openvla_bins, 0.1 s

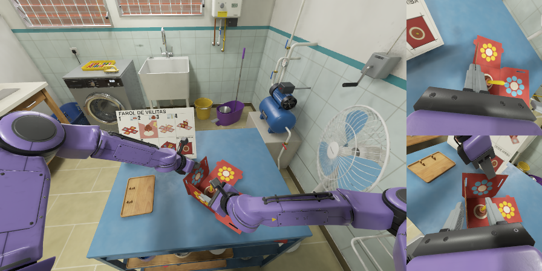R 23 213 612, -47 1 88, 58 -75 32, 50. L -30 138 734, 50 25 83, 77 30 -56, 1. Base. Camera 1519, 0 -74 -67

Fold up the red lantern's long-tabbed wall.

129 130 131 128 128 128 136 128 128 129 128 128 128 0 128 128 128
